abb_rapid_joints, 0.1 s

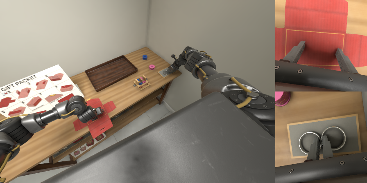R joints 61 43 -57 12 -56 5 -143, 609 -630 27, 41 8 -91, 20 -98 0, 9. L joints 60 23 -93 105 -76 -54 -14, 479 140 17, 41 0 -91, 1 -100 0, 80. Torso joints 812. Base. Camera 112 -32 695, 50 -24 -83, -44 -90 0
T_ROB_R: MoveAbsJ [60.7,43.2,-57.4,12.0,-56.1,4.6,-142.7], vmax, fine, tool0;
T_ROB_R: g_MoveTo 9.5;
T_ROB_L: MoveAbsJ [60.0,23.1,-93.0,104.6,-75.5,-54.2,-14.1], vmax, fine, tool0;
T_ROB_L: g_MoveTo 79.9;
Set_torso [811.7];
Set_base [0.0,0.0,0.0];

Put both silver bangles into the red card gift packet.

T_ROB_R: MoveAbsJ [59.8,43.2,-50.4,11.2,-56.8,0.2,-146.9], vmax, fine, tool0;
T_ROB_R: g_MoveTo 5.5;
T_ROB_L: MoveAbsJ [61.5,20.4,-95.9,103.9,-76.1,-53.5,-10.5], vmax, fine, tool0;
T_ROB_L: g_MoveTo 81.1;
Set_torso [810.5];
